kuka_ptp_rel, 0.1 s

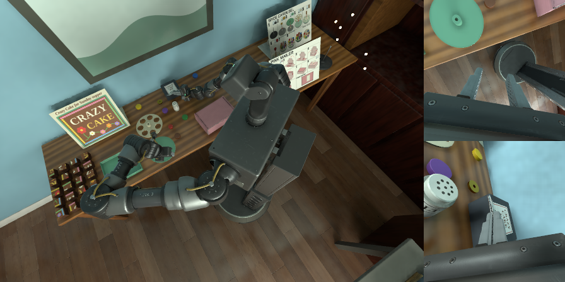R joints 54 30 -110 61 32 -23 12, 724 -256 90, 93 19 -32, 36 -21 91, 0. L joints 89 42 -99 126 -68 -4 113, 415 187 247, 0 -26 -97, -87 -48 13, 45. Torso joints 879. Base. Camera -24 345 1219, 25 -32 -91, -86 -51 -6

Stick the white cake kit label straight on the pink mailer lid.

R: PTP_REL {A1 0.02, A2 0.08, A3 -0.02, A4 0.21, A5 0.07, A6 -0.11, A7 -0.10}
R: GRIP(0.4)
L: PTP_REL {A1 0.02, A2 0.04, A3 0.01, A4 0.14, A5 -0.01, A6 -0.04, A7 0.09}
